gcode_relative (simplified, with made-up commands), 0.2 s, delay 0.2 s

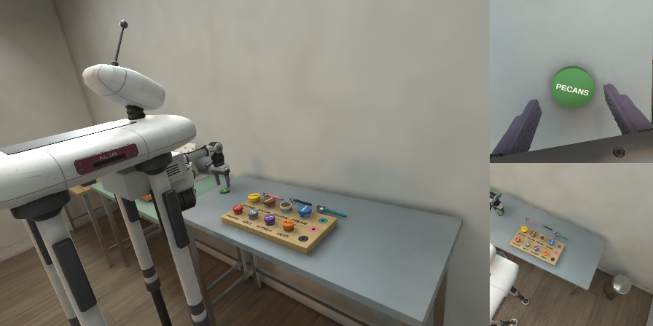R 734 349 51, 1 -1 -100, 0 100 -2, 75. Base. Camera -228 -841 649, 67 68 -31, 67 -73 -16

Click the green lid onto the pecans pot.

G91 G1 X0.5 Y0.2 Z-0.1
